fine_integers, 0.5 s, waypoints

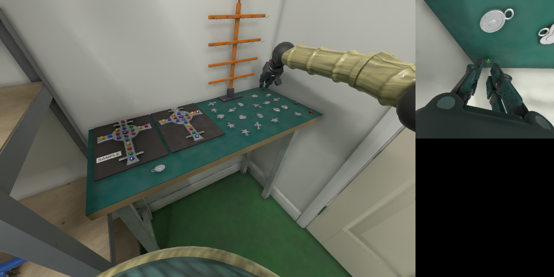R 1032 221 45, 57 32 -75, -49 87 0, 20. Camera 123 43 368, 66 39 -64, 51 -86 0
103214,22143,4540,-6185,23595,2358,1962

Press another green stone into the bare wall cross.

104181,22736,2816,-6184,23603,2359,1961
